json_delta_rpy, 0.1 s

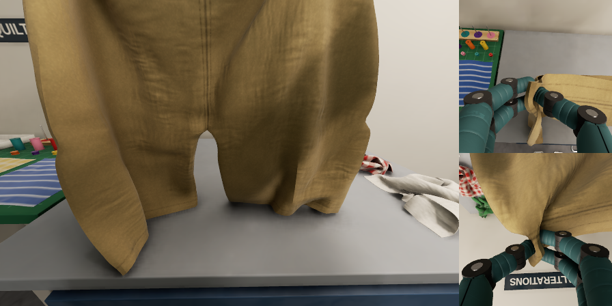R 454 -104 1203, 67 0 -74, 0 100 1, 0, tips 0 -7 142, 12 10 145, -12 10 145. L 456 191 1202, 66 0 -75, 1 -100 0, 0, tips 0 5 142, 12 -9 145, -12 -9 145. Base. Head 0 23. Camera 196 0 1002, 92 0 -39, 0 -100 0

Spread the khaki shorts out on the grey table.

{"right": {"position": {"x": -6.8, "y": -0.7, "z": 13.8}, "rotation": {"roll": 0.0, "pitch": -1.5, "yaw": -0.1}}, "left": {"position": {"x": -6.3, "y": 0.5, "z": 13.3}, "rotation": {"roll": 0.1, "pitch": -1.4, "yaw": 0.0}}}
